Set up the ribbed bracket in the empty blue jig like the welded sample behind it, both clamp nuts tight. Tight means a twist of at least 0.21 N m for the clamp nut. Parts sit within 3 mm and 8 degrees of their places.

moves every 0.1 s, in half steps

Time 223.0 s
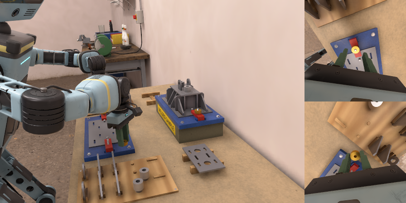C519 R467615467500600500460500408028e432552399 L430611569500600500595500469045e383560629

R471494531499436502500 L500522497
R471494531500436500500 L498516499
R471494531500436500500 L500508500
R471494531500436500500
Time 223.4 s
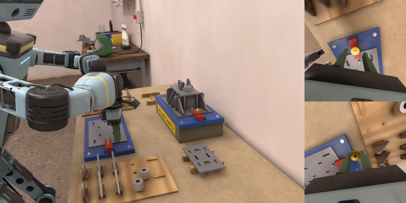C519 R460614475500600499514499401028e434552402 L430616568500600501596500471045e383562628

R471494531500438500500e511492519
R471494531500438500500e511490519
R473494532500436500500
R471496531500438500500
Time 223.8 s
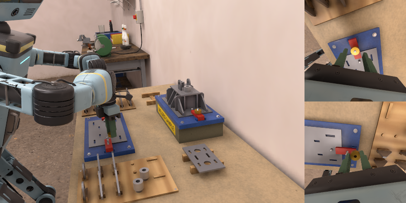C519 R454612482501600499559499419028e437551406 L430616568500600501596500471045e383562628

R473494527500442500500
R477496523500448500500
R485506516500466500500
R493516509500482500500
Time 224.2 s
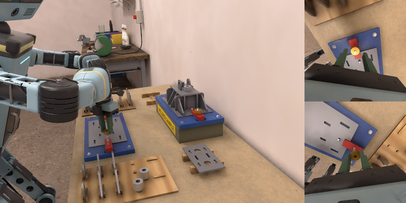C519 R449612486501600499584499446028e438551410 L430616568500600501596500471045e383562628

R498518503
R499516502
hold
R500502500
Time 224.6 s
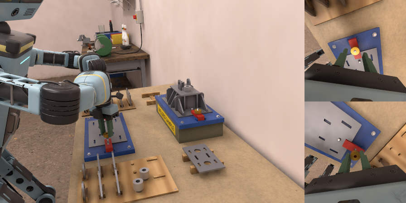C519 R448616487501600499586499449028e438552411 L430616568500600501596500471045e383562628

hold
hold
R500504500 L500508500
R501508498 L500516500
R500508500 L500522500498498499500
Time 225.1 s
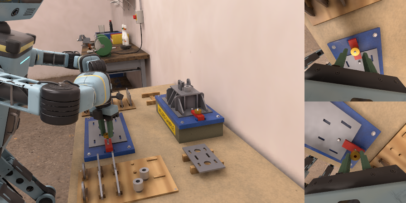C519 R449616487501600499586499449028e438553411 L430617568500600501596500471045e383562628

R500506500 L501526498
R500506500 L500524500500500500500
R500506500 L498516499
R498504499 L500508500
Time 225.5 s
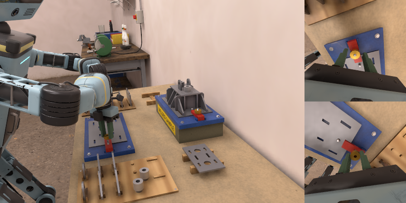C519 R449618487501600499586499449028e438553411 L430622568500600500596500471045e382565628

R498506499 L500504500
hold
R501502498 L500500500
hold
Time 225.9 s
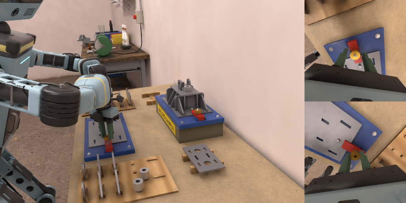C519 R448619487501600499586499449028e438554411 L430623568500600500596500471045e382565628

hold
R500508500
R500516500
R500518500
R501516498
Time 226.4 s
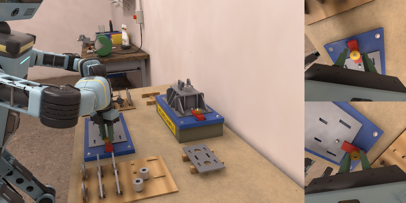C519 R448621487501600499586499449028e438555411 L430622568500600500596500471045e382565628

hold
hold
R500502497 L500500500500500500460
L500500500500500500460
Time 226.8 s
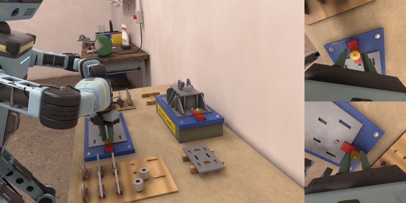C519 R448622487501600500586499449028e438556411 L430622568500600500596500471037e382565628

L500500500500500500460
L501500498500500500470
R501502498497508500500 L501500498500508500500
R501502498497550500500 L501500498500546500500
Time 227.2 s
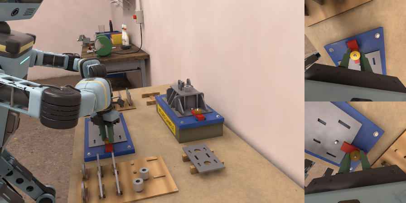C519 R448622487500600499582499443028e438556411 L430622568500600500594500465028e382565628

R500502497500594500500 L501500498500588500500e506484502
R500502497500614500500e497510498 L500500500500608500500
R500502497498618499500 L498500499500610500500
R500504497498618499500 L498500499501610498500
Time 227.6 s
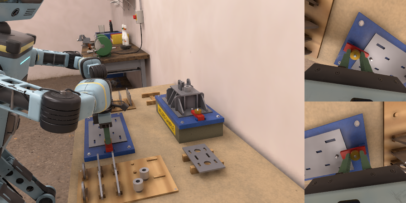C519 R448622487500600499523499403028e437558411 L431622568500600500549500413028e383562628

R500504497498618499500 L497500500500610500500e503482502
R500504497498618499500 L499500502500612500500
R500504497498618499500 L499500502500612500500
R500504497498618499500 L498500503500610500500e503484502
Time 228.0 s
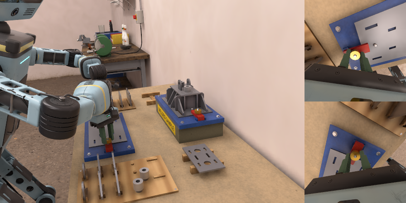C519 R448622487501600499430500428028e436562411 L431622567501600500458500409028e384559628

R501504498498618499500 L498500503500610500500
R501504498498618499500 L499500504500610500500
R501504498498618499500 L499500504500610500500
R502504497498620499500e496514499 L499500504500610500500e503482502
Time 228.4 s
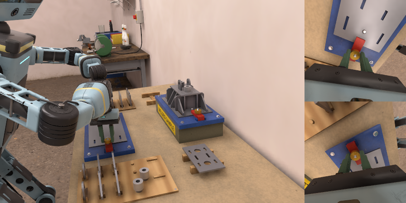C519 R448622487501600499400501509028e435566411 L430623567501600500404500471028e385556628

R502504497498620499500 L501500506501610498500
R502504497498618499500 L501500506501610498500
R502504497498618499500 L502500507501610498500
R502504497498618499500 L502500507501610498500e504482501
